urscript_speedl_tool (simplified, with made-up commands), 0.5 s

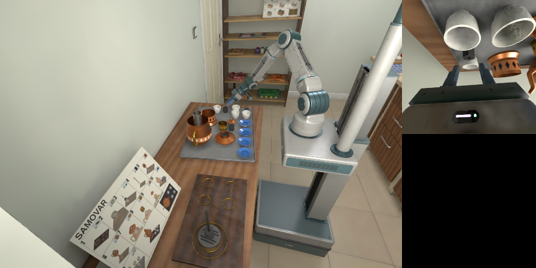R 145 741 1328, -69 71 12, -17 0 -99, 48. Camera 827, -5 61 79, 100 8 0

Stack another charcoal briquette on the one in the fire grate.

speedl(in_tool([0.034, 0.001, 0.085, 0.00, 0.00, 0.00]), a=5)
rq_move(143)
